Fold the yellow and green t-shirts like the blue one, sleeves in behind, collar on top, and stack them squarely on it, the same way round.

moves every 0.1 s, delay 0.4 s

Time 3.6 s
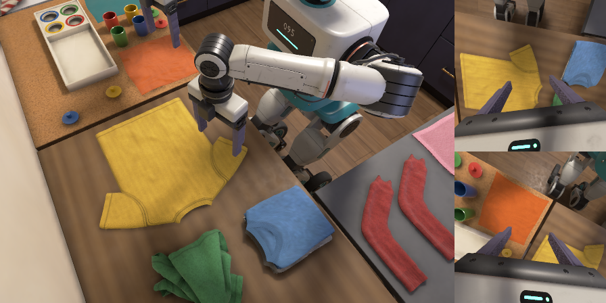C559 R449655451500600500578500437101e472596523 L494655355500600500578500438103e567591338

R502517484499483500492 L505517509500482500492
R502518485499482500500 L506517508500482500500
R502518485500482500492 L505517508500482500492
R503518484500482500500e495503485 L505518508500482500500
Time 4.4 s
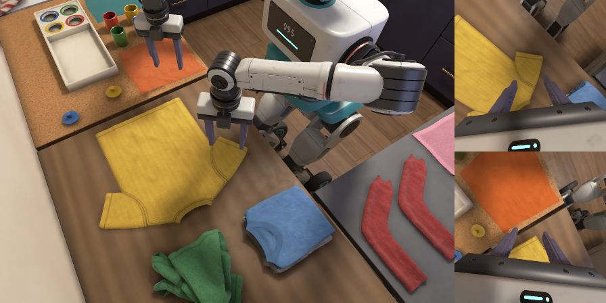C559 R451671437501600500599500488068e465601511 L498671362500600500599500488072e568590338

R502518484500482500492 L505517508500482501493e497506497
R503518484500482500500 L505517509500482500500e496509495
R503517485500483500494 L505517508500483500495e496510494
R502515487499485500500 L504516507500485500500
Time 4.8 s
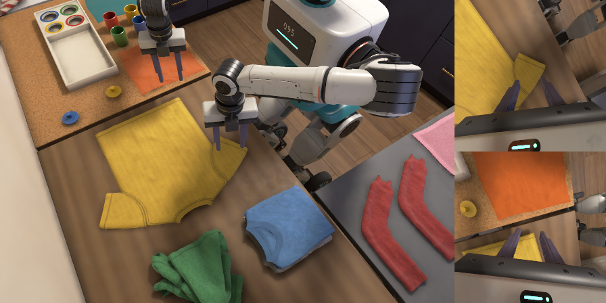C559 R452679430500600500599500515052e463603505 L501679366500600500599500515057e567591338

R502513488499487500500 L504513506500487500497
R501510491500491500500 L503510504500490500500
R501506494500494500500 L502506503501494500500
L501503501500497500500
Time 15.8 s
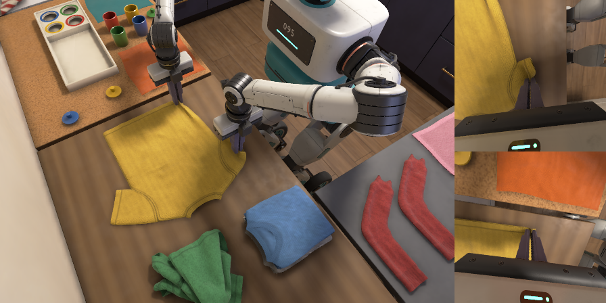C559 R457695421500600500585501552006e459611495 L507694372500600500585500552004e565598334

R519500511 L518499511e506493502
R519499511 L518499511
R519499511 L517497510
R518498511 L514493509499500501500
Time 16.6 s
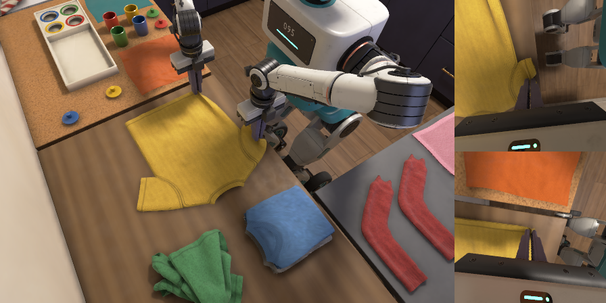C559 R473693431499600500585501552006e461607503 L523692382500600500585500552004e571593334

R496495497500500499500 L488483492
R494495496 L486486491
R494496496 L485488491
R493496496501500499500 L484490490
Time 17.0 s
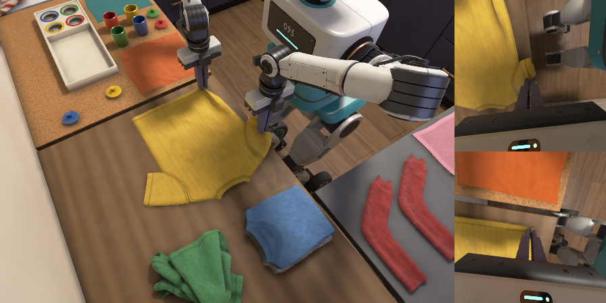C559 R477692434499600500585501552006e462605505 L525685384496600497585505552004e576590335

R493496496502500498500 L483492490e496499502
R493496496502500497500 L483493490e494500503
R493496496502500496500 L483494489501500499500e492502502
R492496495503500496500 L482496489501500498500
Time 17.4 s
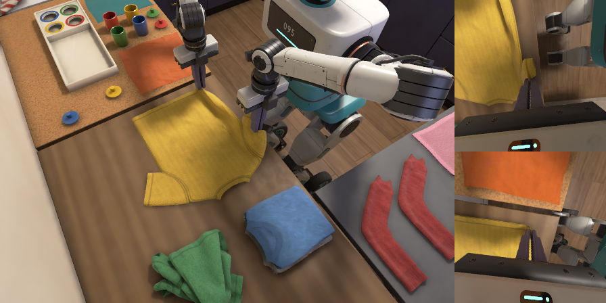C559 R475689432500600500585500552006e462605505 L519679380496600498585504552004e577590335

R493497496503500496500 L484498490
R495498497502500496500 L487498493501500499500
R496499498502500497500 L491499495
R497499498501500498500 L494500496
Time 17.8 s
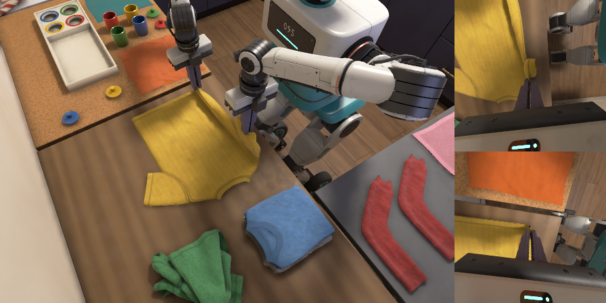C559 R472688431505600503585494552006e462606502 L512675376497600498585503552004e574590336

L497500498
hold
L500500500
hold
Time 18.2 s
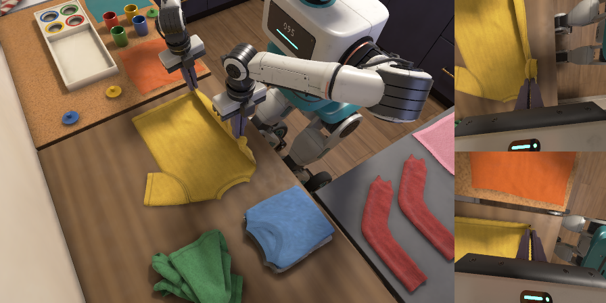C559 R470686429511599507584487552006e461607499 L506674372500600500585500552004e570592336

hold
L500500500500500499500
R500500500501500500500
R500500500501500498500 L497501499501500499500
R499501499502500496500 L494502497501501499500
R497501498504500494500 L490504494502501497500
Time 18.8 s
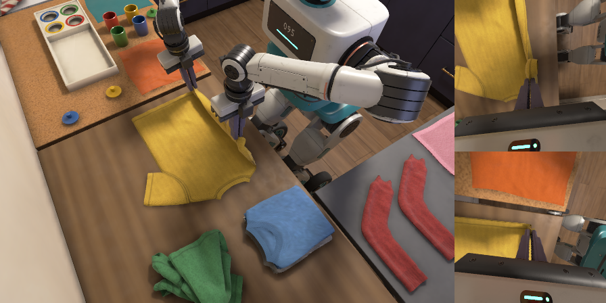C559 R469686429512599507584487552006e461607499 L505674371499600500585501552004e570592336

R497501498505500493500 L487506492503500495500
R497502498505500492500 L486509491503500494500
R497502498505500491500 L486509491503500495500
R497503498506500491500e499508482 L487510492503500495500
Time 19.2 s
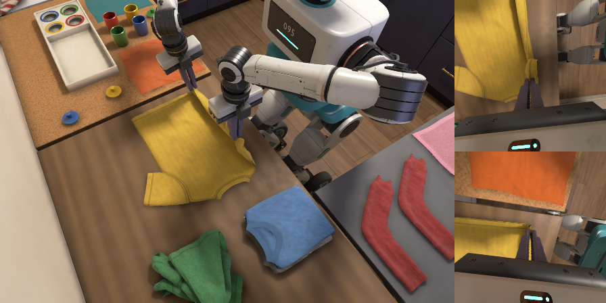C559 R469686429514599508584483552006e460608497 L504675371501600501585499552004e568593336

R497503498506500491500 L487510492503500494500
R497503498505500491495 L487511492504500494500
R497504499505500491500 L488513493504500494500
R497505499506500491500 L489514494503500494500
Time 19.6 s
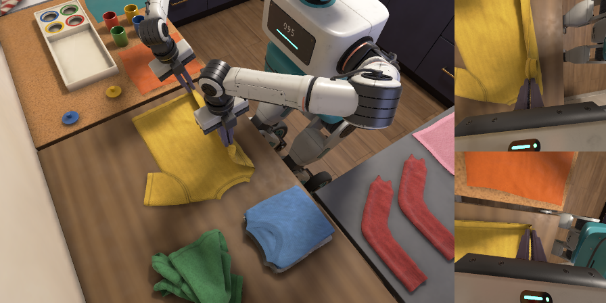C559 R468687428527595516581469550006e459612491 L498678367509599506585489552004e561597337

R498505499506500491500 L490514494503500494500
R498505499505500493500 L491513494503500495500
R499504499504500494500 L493511496503500496500
R499503499503500495500 L495508497502500497500
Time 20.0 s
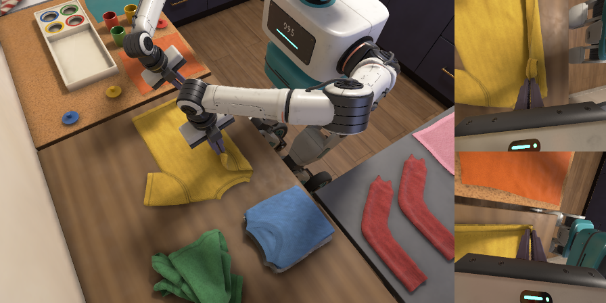C559 R466688427540589524575454547006e459617483 L492683364519598512583478551004e552604338

R499502499502500497500 L497506498501500497500
L499504499
R500501500 L500502500
hold
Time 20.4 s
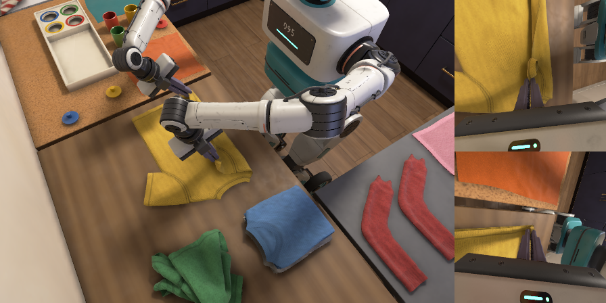C559 R466690427550581531569441542004e460623475 L488689361527595516581469549004e544611341

hold
R499499500500500499514 L499499499500500500514
hold
R499498499 L499499500
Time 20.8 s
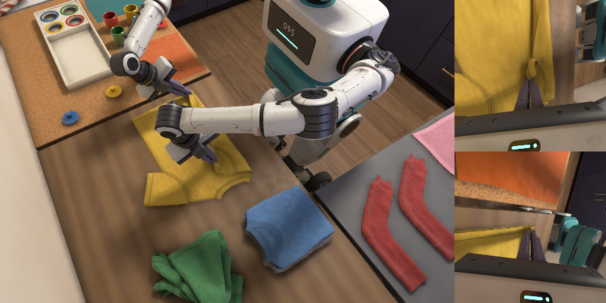C559 R465691426552579532567439541004e460625473 L488691361529594517580466549004e542614342

L499499499
R499498500500500501500 L499499499
R499498499499500502504 L498500499500500500505
R497498498498500503500 L495499497500500501500
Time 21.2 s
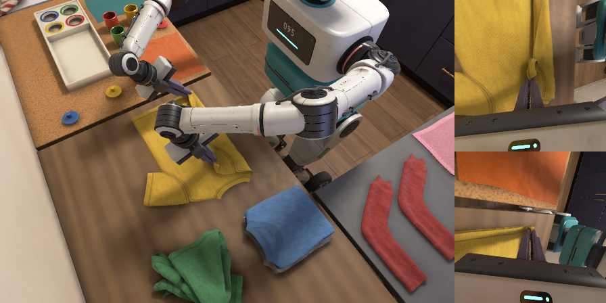C559 R465691426553579532567438541005e460625472 L487690361529594517580466549004e541614343

R494498497498500503503 L492499495499500503505
R491498495497500505500e501492499 L487499493497500506500
R489498493496500507500e502489501 L483498490495500508500
R488498492495500508500 L482497489494500509500e503490502
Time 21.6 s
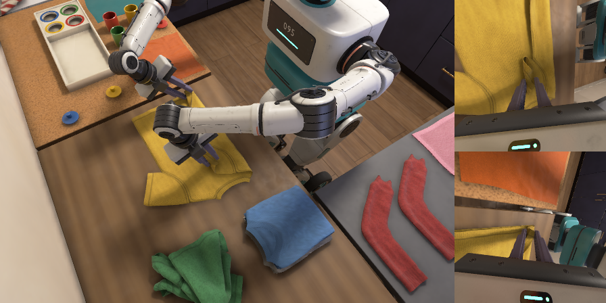C559 R465690426551580531568440542022e460625473 L487690360529594517580466549023e541614343

R486498492495500509500 L482497489494500510504
R485497491494500510500 L484495490495500509500
R486496491494500510504 L486495491496500507500
R486494491493500510500 L487493492497500505500
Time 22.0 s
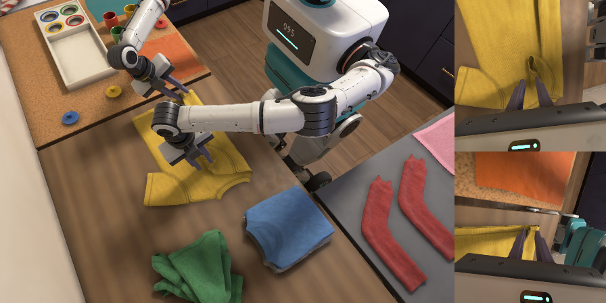C559 R460689423544586527573448545025e461621473 L481689356520597512583477551028e541613343

R486493491493500510506 L488492493497500505504
R486491492494500511500 L488491493497500504500
R487489492494500511503 L490490494498500504500
R487488492493500510500 L492489495498500503500
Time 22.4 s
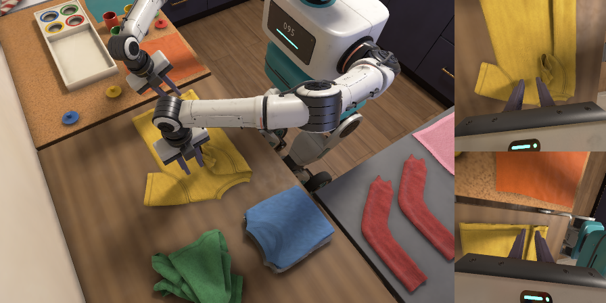C559 R454687420531593519579464549025e461617476 L474687352508600505585490552032e542610344

R488488493493500510500e503486511 L493489496498500502504
R490489494495500509500 L494490497499500502500
R492490495496500507500 L497490498
R494492496496500505500 L499492498
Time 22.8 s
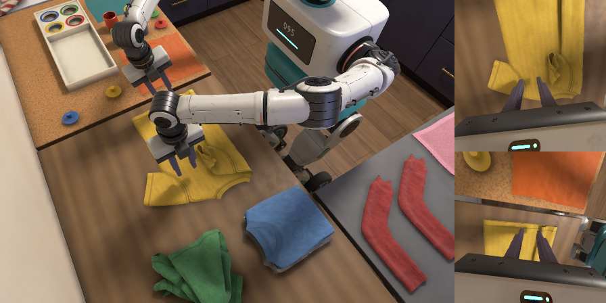C559 R448683416515598509584482552034e461612480 L469683349502600502585497552036e542608345

R496495498497500504503 L499496500
R498497499 L499498500
hold
hold
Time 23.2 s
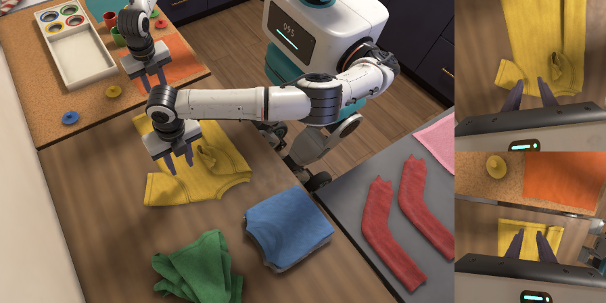C559 R444678413503600501585497552034e462607484 L467678348500600500585500552040e542607346

R500501500500500500503
hold
hold
hold
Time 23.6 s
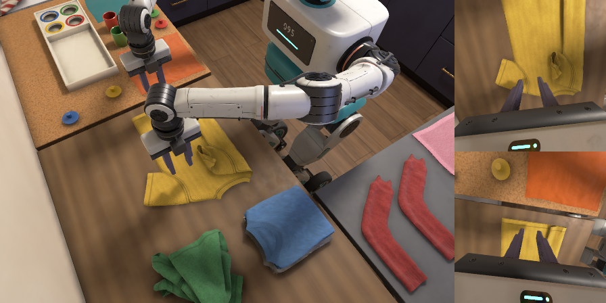C559 R443677413500600500585500552037e462606486 L467678348500600500585500552040e542607346

L505500503500500500492
L511501508500500500476
L517501513
L522501517500500500467e518485492
L525501518
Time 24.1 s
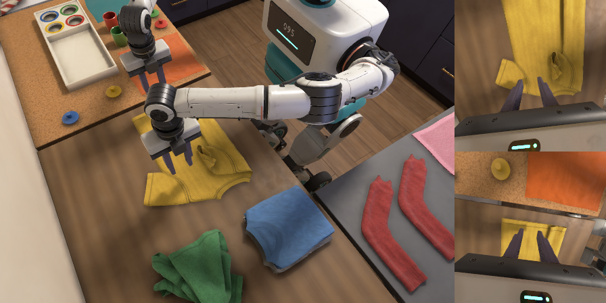C559 R443678413500600500585500552037e462606486 L467678348500600500585500552040e542607346

L526502518500500500491
R500500500 L525504518
L524505518
L524507518
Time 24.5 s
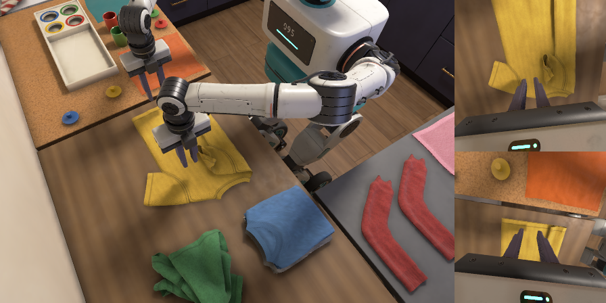C559 R443678413500600500585500552037e462606486 L474678353500600500585500552009e548602343

L523510516
L519517513
L514522510e501501499
L508523505
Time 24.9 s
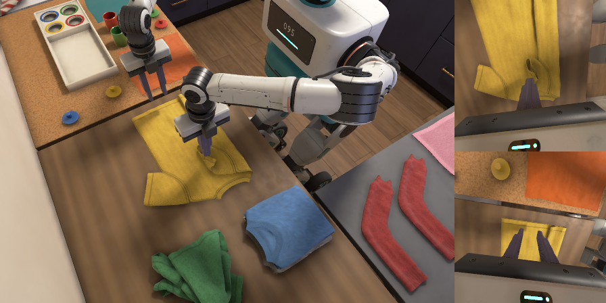C559 R443678413500600500585500552037e462606486 L485680361499600499585501552000e556598339

L503520502
L501516500
L500512500500500499512
hold
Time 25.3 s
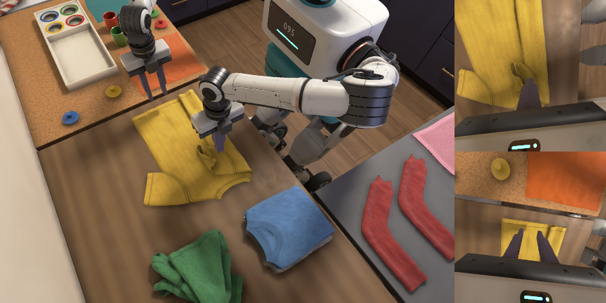C559 R443678413500600500585500552037e462606486 L493687367500600500585501552000e559597338

hold
hold
hold
hold
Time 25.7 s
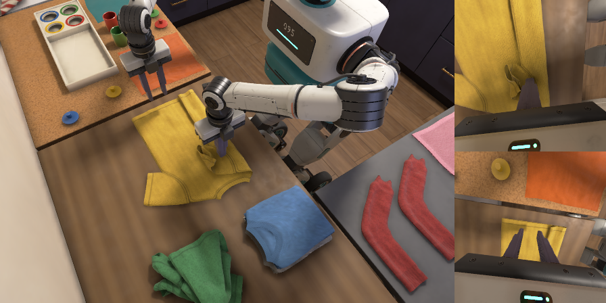C559 R443678413500600500585500552037e462606486 L494694368500600500585500552000e557600337

hold
hold
hold
hold
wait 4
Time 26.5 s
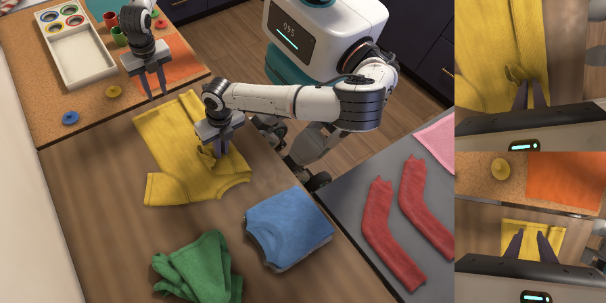C559 R443678413500600500585500552037e462606486 L494694368500600500585500552012e557600337

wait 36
L499500500500500501511
L497500499
L496500497500500500523
L495500497500500500500
L494500497500500501517
L494500497499500501500
L494500496499500501511
L494500496
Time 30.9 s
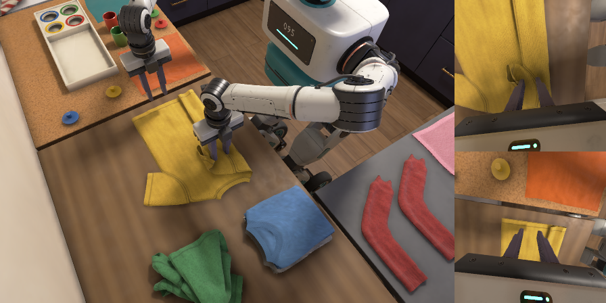C559 R443678413500600500585500552037e462606486 L493694367500600500585500552035e557600337

L495499496500500501512
L495499497
L494499497499500501511
L494500497
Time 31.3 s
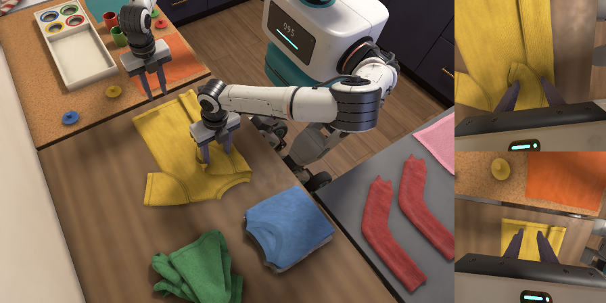C559 R443678413500600500585500552037e462606486 L490694365498600499585502552058e556601338

L494500496500500500512
L495500496500500501500
L495500497499500501512
L495500497
